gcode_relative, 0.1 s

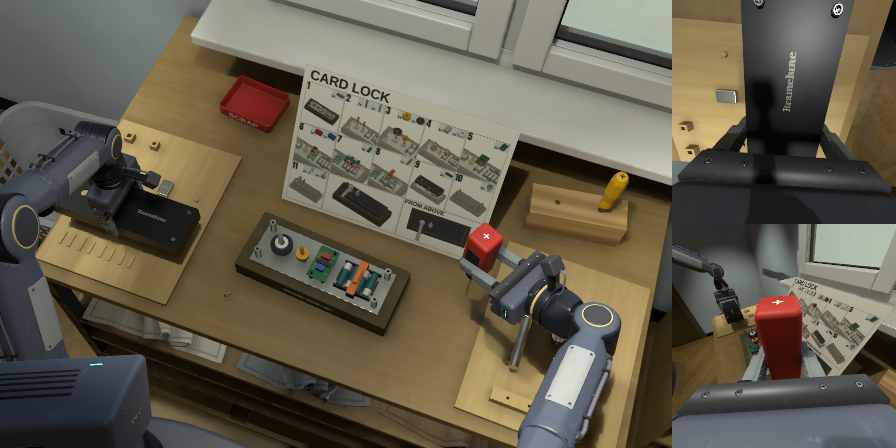R 544 -314 283, 43 85 -31, 89 -45 1, 42. L 502 356 88, 0 0 -100, -100 0 0, 92. Base. Camera -81 -298 1413, 46 17 -87, 36 -93 1

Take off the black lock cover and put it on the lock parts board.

T1 G91 G1 X0.0 Y0.0 Z0.0 A0.0 B0.0 C0.0 S31.9
T2 G91 G1 X0.0 Y1.4 Z-12.9 A0.0 B0.0 C0.0 S81.8
